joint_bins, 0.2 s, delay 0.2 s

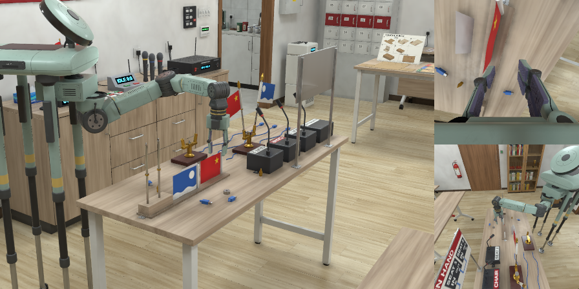R joints -32 111 89 83 69 94 -131, 777 -111 938, -1 0 -100, 98 -18 -1, 46. Torso joints 602. Base. Camera 959 -2166 1625, -8 95 -31, 100 9 1

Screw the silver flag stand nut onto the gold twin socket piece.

145 120 136 112 132 123 124 97 128 128 128 128
